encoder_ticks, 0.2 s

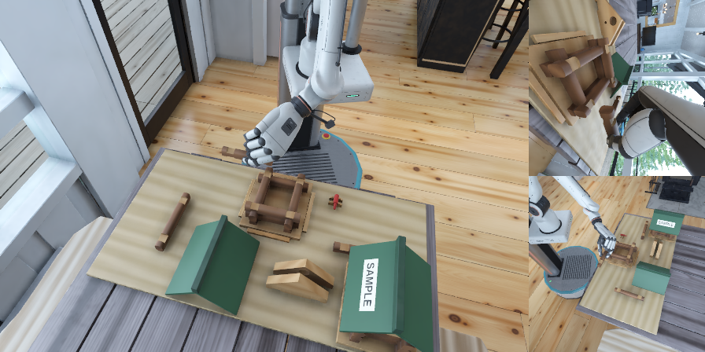R joints 13 12 135 -115 52 67, 479 -294 124, -27 -69 -67, 93 -37 1, 6, tips 21 47 176, 23 85 178, 10 64 90, -14 60 80, -31 59 73. Torso joints 473. Base. Camera 1177 -322 872, -63 7 -77, 10 99 0
2190,2189,3587,736,2635,2811,6,21,47,176,23,85,178,10,64,90,-14,60,80,-31,59,73,473,0,0,2048

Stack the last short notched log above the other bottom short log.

2104,2202,3547,828,2687,2747,0,22,61,172,24,72,173,10,64,89,-15,60,79,-30,59,73,473,0,0,2048
